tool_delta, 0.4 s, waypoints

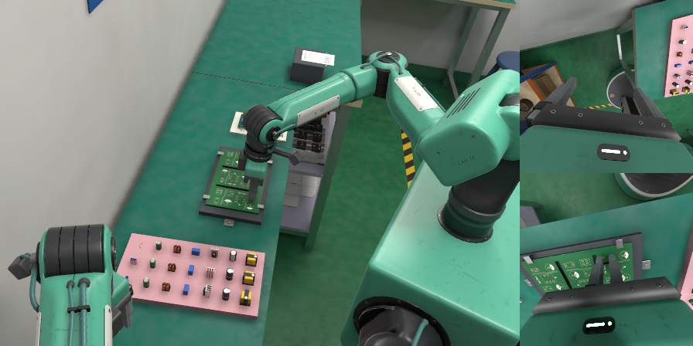R 80 874 940, 0 100 -1, -14 -1 -99, 12. L -160 692 386, 0 100 0, 49 0 87, 110. Camera 915, 7 65 76, 99 -11 0

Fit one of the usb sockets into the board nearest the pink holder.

R501500504500500500488 L500499500500500500500
